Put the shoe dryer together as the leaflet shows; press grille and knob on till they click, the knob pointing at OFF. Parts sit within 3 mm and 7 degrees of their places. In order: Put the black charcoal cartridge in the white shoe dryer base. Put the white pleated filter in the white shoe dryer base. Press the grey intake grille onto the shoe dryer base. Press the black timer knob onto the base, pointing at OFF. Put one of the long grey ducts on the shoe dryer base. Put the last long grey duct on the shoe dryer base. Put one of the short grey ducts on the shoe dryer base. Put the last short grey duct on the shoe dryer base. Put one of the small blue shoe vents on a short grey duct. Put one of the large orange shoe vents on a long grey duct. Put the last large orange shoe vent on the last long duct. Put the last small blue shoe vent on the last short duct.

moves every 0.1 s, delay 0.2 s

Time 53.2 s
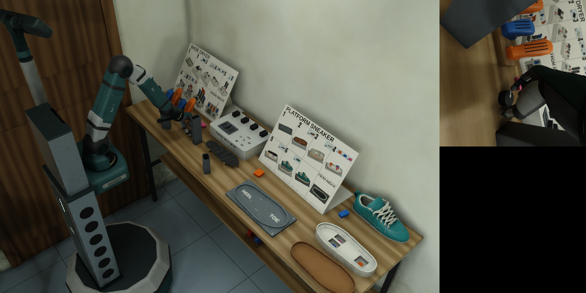C541 R456836675536592486535500594030t515516624i515577625m506544574e396711622

Rt500506500i500495500
hold
Ri500495500
Rt500504500i500495500
Rt500504500i500495500
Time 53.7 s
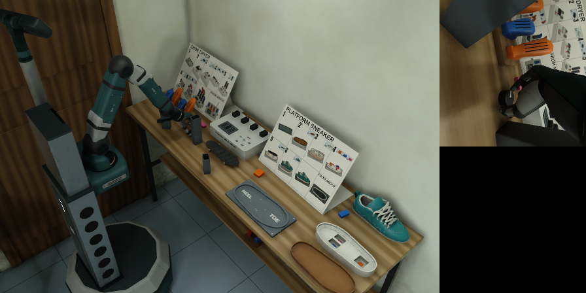C541 R456836675536592486535500594023t515520624i515573625m506544574e396711622

Ri500494500
Ri501496499
Rt500508498i501491497m500500497
Rt501515496i502486496
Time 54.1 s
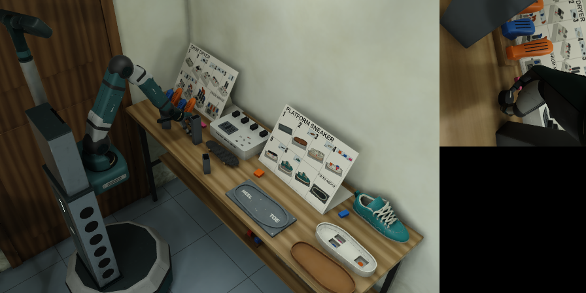C541 R456836675536592486535500594020t515522625i515570626m506544574e396711622

Rt501516496i502486496m500500497
R500497500i502485496m500500497
R500484500m500500497
R502469501m500500497
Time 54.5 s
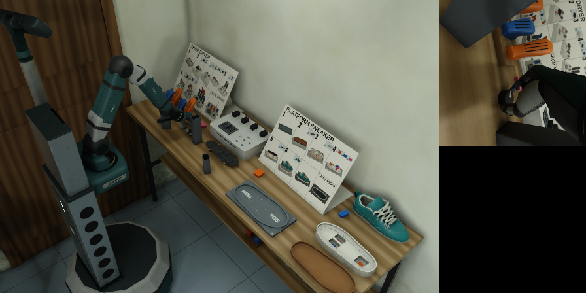C541 R456836675536592486535500594018t516523624i516569625m506544571e396711622

R507454503500501500500m500500497
R515445504500502500500
R527444503500503500500m500500497
R538450500500505500500
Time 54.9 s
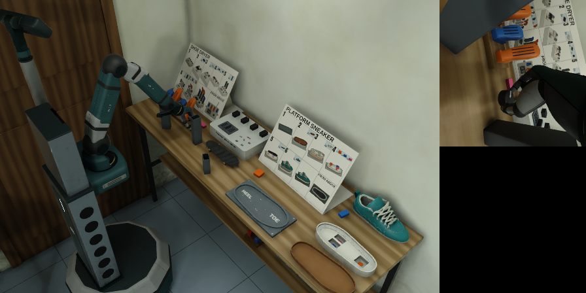C541 R458822676536592486535500594018t515523624i516569625m507544567e388705614

R548461493500508500500m500500497
R555471485500509500500
R558482476500510500500
R559491471500511500500m500501499
